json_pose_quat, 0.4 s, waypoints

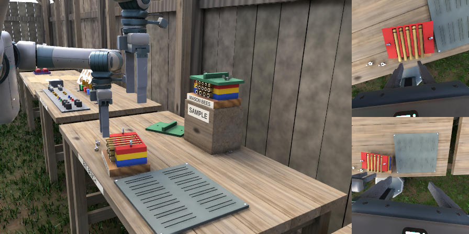R 482 -362 321, 0 0 -100, 0 -100 0, 128. L 422 -100 127, 0 0 -100, 1 -100 0, 50. Base. Camera 289 -1192 495, 34 90 -28, 94 -35 2
{"right": {"position": [0.482, -0.362, 0.321], "rotation": [0.001, -1.000, 0.000, 0.001], "gripper": 0.128}, "left": {"position": [0.422, -0.100, 0.127], "rotation": [0.001, -1.000, -0.005, -0.002], "gripper": 0.050}, "base": [0.000, 0.000, 0.000]}

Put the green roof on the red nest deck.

{"left": {"position": [0.533, 0.018, 0.164], "rotation": [-0.001, -0.993, -0.116, 0.001]}}
